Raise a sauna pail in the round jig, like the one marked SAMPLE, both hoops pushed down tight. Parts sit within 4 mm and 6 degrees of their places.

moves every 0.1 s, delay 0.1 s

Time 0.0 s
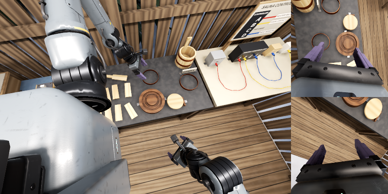C570 R537659238492597523565488575094e563573155 L497659351552586496493500400094e440527360 E578569

hold
B501500503
B505500511
B509500523
B514500534
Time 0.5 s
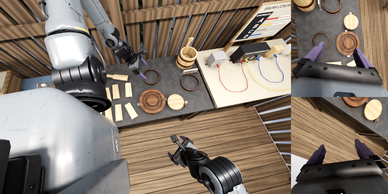C569 R539664244492597523565488575094e564577160 L499663357552586496493500400094e443531366 E578569

B518499544
B521498553
B524498561
B527496567
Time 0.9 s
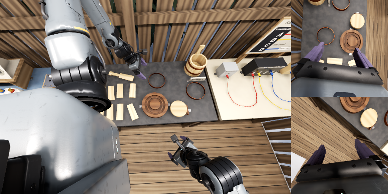C569 R543662244491597522563488577094e570575159 L500661356552586498496500400094e445529363 E578569

B529494572
B530494575
B531494576
B530494576
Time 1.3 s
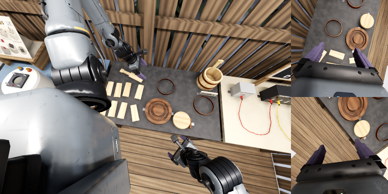C569 R540665246491597522562488578094e566579161 L495664357552586498497500400094e440532364 E578569

B529494573
B528494569
B526494564
B523495557
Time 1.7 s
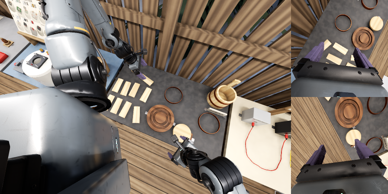C569 R539668244491597522563488577094e565582159 L496668356552586498496500400094e440536363 E578569

B519496549
B515496540
B511497529
B507498518
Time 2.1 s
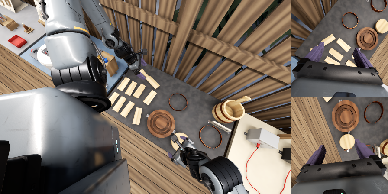C569 R542664244492597522564488576094e569578160 L500664356552586497495500400094e444531364 E578569

B503499508
B501498507
B502494515
B504489527
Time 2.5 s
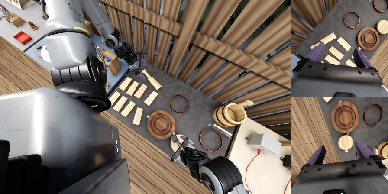C569 R542664243492597523564488576094e569578160 L500664355552586497495500400094e444531364 E578569

B505485538
B507482548
B508478557
B509475564
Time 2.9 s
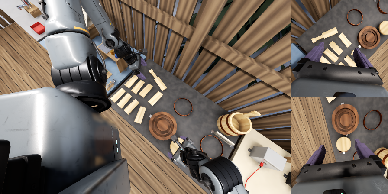C569 R541662247491597522563488577094e568575164 L498661359552586498496500400094e443529368 E578569

B510474569
B511473573
B512471576
B512471576
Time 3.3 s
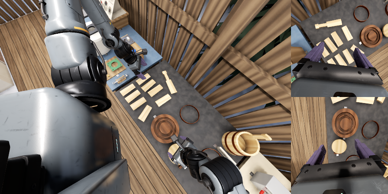C568 R542663247491597522561488578094e570577164 L496662358552586499498500400094e442530366 E578569

B511472574
B510473572
B510475567
B509477561
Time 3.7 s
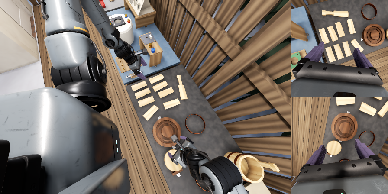C569 R539662247491597522563488577094e566576163 L496662358552586498496500400094e442529367 E578569

B508480553
B506483544
B505487534
B503491524
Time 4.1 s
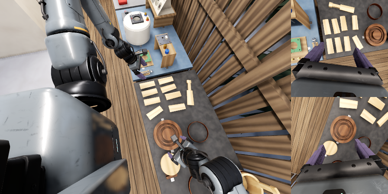C569 R537662245492597522563488576094e564575162 L494661357552586497495500400094e439529365 E578569

B501496512
hold
hold
hold
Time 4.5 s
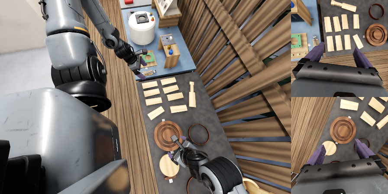C569 R538661243492597523566488574094e564575159 L499661356552586496493500400094e442529365 E578569

hold
E498500
E485499
E461499
E430498
